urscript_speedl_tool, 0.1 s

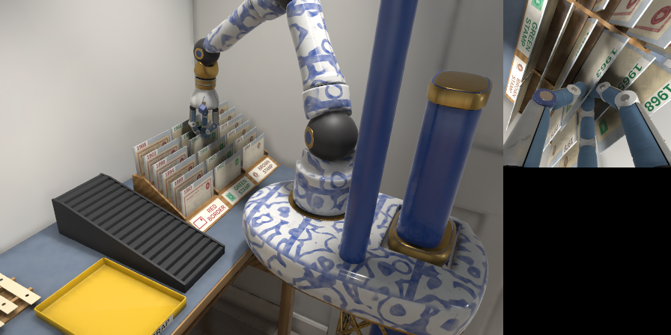R -131 526 1191, -6 100 3, -87 -7 48, 0, tips 0 -9 147, 6 4 147, -6 4 146. Base. Camera 704, 2 47 88, 100 -3 0

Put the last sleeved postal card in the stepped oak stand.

speedl(in_tool([0.005, 0.001, 0.043, -0.36, 0.00, -0.01]), a=5)
rq_move(255)
set_thumb([0.000, 0.000, 0.000])
set_index([0.000, 0.000, 0.000])
set_middle([0.000, 0.000, 0.000])
set_base([0.000, 0.000, 0.00])
